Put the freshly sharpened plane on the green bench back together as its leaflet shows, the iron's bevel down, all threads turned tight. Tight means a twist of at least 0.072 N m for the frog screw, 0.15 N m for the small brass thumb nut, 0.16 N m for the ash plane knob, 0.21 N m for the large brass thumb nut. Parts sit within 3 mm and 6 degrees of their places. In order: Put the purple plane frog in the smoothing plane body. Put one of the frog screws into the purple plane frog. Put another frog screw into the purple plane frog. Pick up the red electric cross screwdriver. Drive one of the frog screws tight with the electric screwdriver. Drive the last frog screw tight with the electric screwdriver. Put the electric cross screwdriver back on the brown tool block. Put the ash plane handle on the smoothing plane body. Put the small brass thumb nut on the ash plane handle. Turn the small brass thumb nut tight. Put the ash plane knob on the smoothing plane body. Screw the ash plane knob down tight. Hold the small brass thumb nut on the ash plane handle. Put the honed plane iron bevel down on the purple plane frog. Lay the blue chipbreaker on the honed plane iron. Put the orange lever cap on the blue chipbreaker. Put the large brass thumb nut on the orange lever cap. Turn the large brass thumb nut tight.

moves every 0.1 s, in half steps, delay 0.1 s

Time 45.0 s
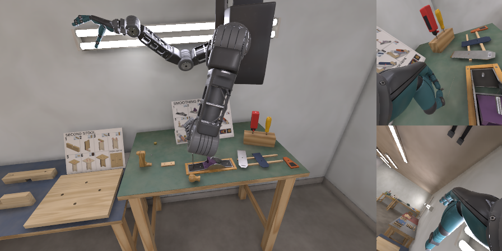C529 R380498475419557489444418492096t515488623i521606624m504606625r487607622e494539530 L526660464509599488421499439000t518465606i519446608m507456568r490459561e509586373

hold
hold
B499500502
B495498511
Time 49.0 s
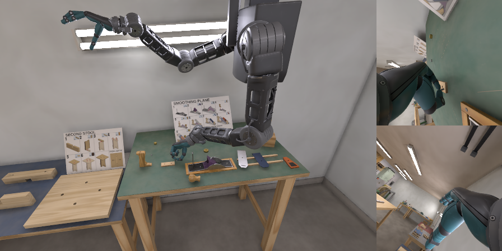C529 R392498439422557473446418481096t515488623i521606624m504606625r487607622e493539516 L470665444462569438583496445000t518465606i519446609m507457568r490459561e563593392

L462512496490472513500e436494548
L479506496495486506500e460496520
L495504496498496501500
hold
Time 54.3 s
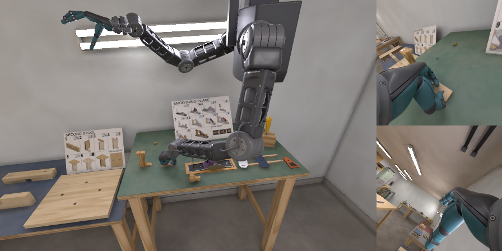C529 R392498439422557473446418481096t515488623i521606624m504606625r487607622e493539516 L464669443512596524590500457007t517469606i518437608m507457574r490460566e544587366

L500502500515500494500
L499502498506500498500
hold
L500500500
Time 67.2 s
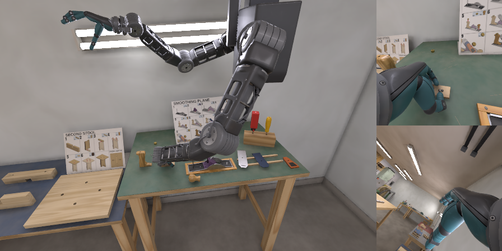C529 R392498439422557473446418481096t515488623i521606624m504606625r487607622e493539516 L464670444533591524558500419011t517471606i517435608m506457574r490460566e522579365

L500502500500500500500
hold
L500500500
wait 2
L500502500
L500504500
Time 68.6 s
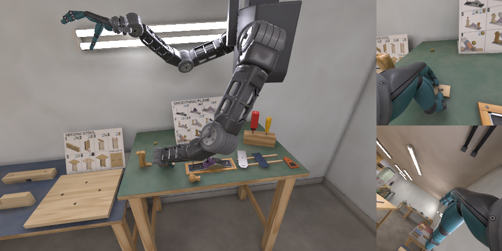C529 R392498439422557473446418481096t515488623i521606624m504606625r487607622e493539516 L464671444533591524558500418010t518471606i518436607m506457574r490460566e522580366

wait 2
L499500498507498492500t500500501
L497496500515496486500i499499501
L497496500i499499501
L498496501
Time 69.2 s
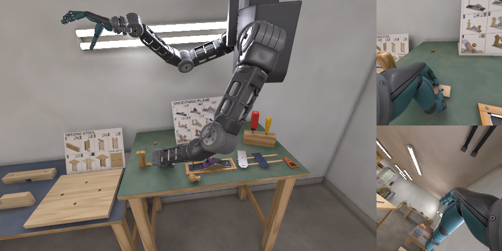C529 R392498439423557473446418481096t515488623i521606624m504606625r487607622e493539516 L464671444536589528559501419011t518471607i517435608m506457574r490460566e522580367

L500498500500500497500i500500499
Lt500500499
hold
hold
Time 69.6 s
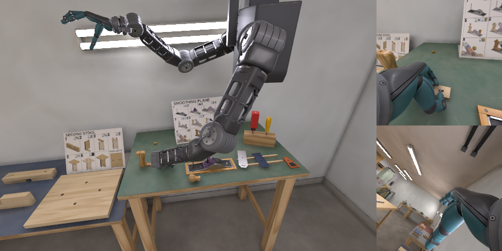C529 R392498439422557473446418481096t515488623i521606624m504606625r487607622e493539516 L464670444539587530559501420011t518471607i517435608m506457574r490460566e521580368

hold
hold
L497502500
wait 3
Lt500495500i501505500
hold
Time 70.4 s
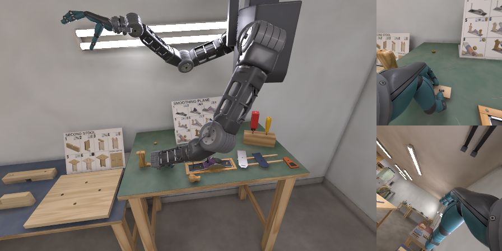C529 R392498439422557473446418481096t515488623i521606624m504606625r487607622e493539516 L464670444539587530559501420011t518471606i517435607m506457574r490460566e521580369

Li500505500
Li500505500
Lt500499500i500505500
Lt500498500i501505500
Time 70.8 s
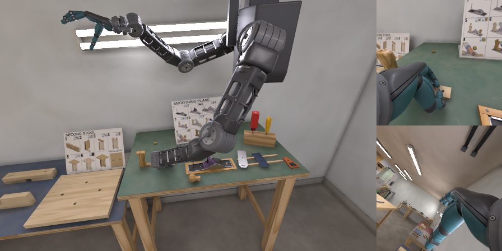C529 R392498439422557473446418481096t515488623i521606624m504606625r487607622e493539516 L464670444539587530559501420003t518466606i518441608m506457574r490460566e521580369

Lt500497500i501505500
Lt500499500i501505500
Lt500501499i500501499
Lt500499499m500500498r500500498
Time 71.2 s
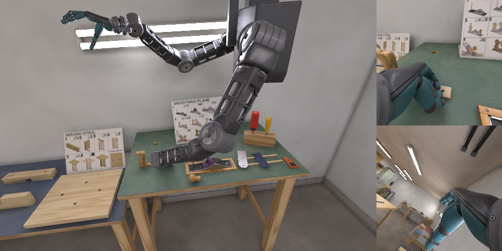C529 R392498439422557473446418481096t515488623i521606624m504606625r487607622e493539516 L464670444539587530559501420000t517465607i519446608m506457574r490460566e521580369

Lt500497499i500502499m500500497r500500497
Lm500500497r500500497
Lm500500497r500500497
Lm500500497r500499498
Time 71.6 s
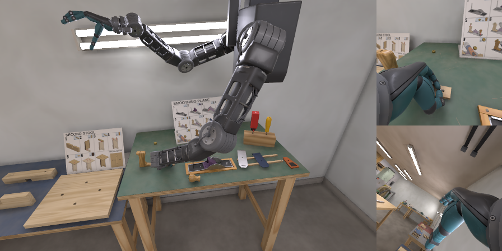C529 R392498439422557473446418481096t515488623i521606624m504606625r487607622e493539516 L464670444539587530559501420000t517465606i519446608m506457571r490460563e521580369

hold
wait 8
L499498498
L498496497
L496492498
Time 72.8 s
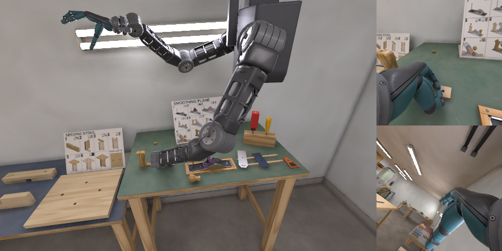C529 R392498439422557473446418481096t515488623i521606624m504606625r487607622e493539516 L464670444539587530559501420000t517465606i519446608m506457569r490459561e521580368

L496490498e494492489
L499486498
L500486500
L501490502
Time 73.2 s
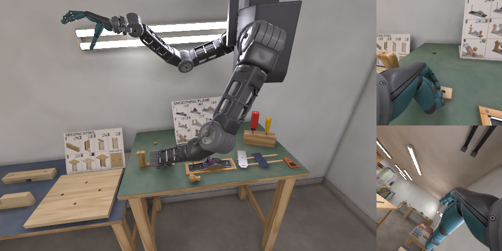C529 R392498439422557473446418481096t515488623i521606624m504606625r487607622e493539516 L463668443539587530559501420000t517465607i519447608m506457569r490459561e520579366

hold
hold
hold
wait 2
L503500500486500515500
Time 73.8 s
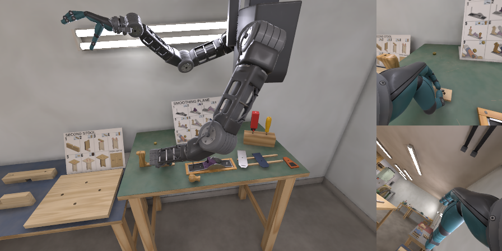C529 R392498439422557473446418481096t515488623i521606624m504606625r487607622e493539516 L463667444539587530559501420000t517465607i519447608m506457569r490459561e520579366

L507500502474500529500
L510498503470500537500
L508498504470500537500
L508498507472500536500t501496498
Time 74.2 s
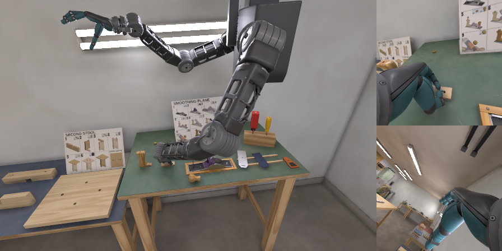C529 R392498439423557473446418481096t515488623i521606624m504606625r487607622e493539516 L463667443524596518559500420000t517465607i519447608m506457569r490459561e521577360

L508500507474500535500
L506502505475500534500
L504502502475500534500
L501500502479500526500
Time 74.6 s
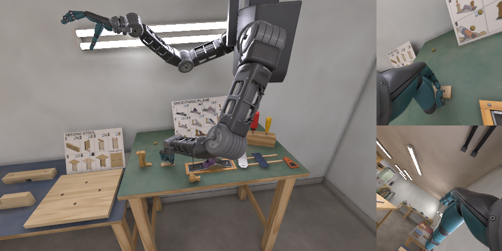C529 R392498439423557473446418481096t515488623i521606624m504606625r487607622e493539516 L464667444500600500560500420000t518465606i519446608m506457569r490459561e527579359

L500500500486498518500
hold
hold
L499500498498502501500
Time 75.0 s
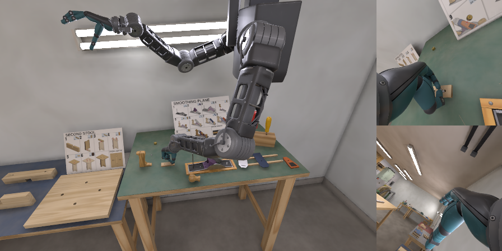C529 R392498439423557473446418481096t515488623i521606624m504606625r487607622e493539516 L463667444486599490561500420000t518465606i519446608m506457569r490459561e533583361

hold
hold
L498502501494504509500
L497504502490506517500
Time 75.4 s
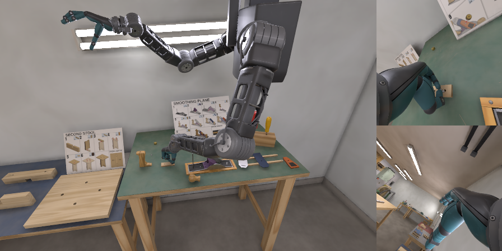C529 R392498439422557473446418481096t515488623i521606624m504606625r487607622e493539516 L463667443486598489560500420000t518465606i519446608m506457569r490459561e533583361

L499508506494506515500
L500508503
hold
L503508498t500498500i501504498
